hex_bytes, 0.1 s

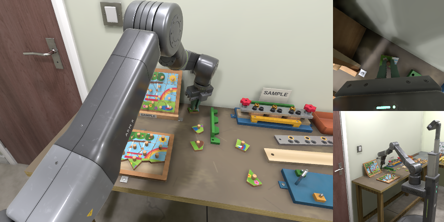R 142 504 713, -9 98 19, 90 0 43, 10. Base. Camera 1331, 1 60 80, 100 -2 0

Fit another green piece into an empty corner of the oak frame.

81D80376B800800800FFF800800800
